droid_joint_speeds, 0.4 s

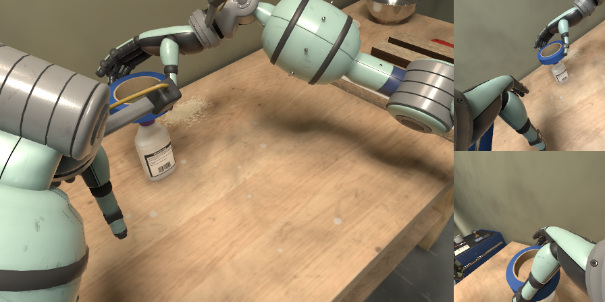R joints 69 9 -38 58 81 -60 21, 708 54 202, -22 77 -60, 93 35 12, 96, tips 14 -17 120, 21 120 115, 3 106 123, -14 101 120. L joints 67 40 -39 118 52 -110 51, 537 200 207, 0 0 -100, -100 0 0, 96, tips 15 12 123, 21 -106 124, 4 -106 125, -13 -107 122. Torso joints 384. Camera 218 233 522, 59 -42 -69, -63 -77 -7

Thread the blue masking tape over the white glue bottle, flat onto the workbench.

[-0.14, -0.05, 0.02, -0.12, 0.01, 0.10, -0.22, 0.00, 0.000, 0.000, 0.000, 0.000, 0.000, 0.000, 0.000, 0.000, 0.000, 0.000, 0.000, 0.000, 0.00, 0.00, 0.00, 0.00, 0.00, 0.00, 0.00, 0.00, 0.000, 0.000, 0.000, 0.000, 0.000, 0.000, 0.000, 0.000, 0.000, 0.000, 0.000, 0.000, 0.000]
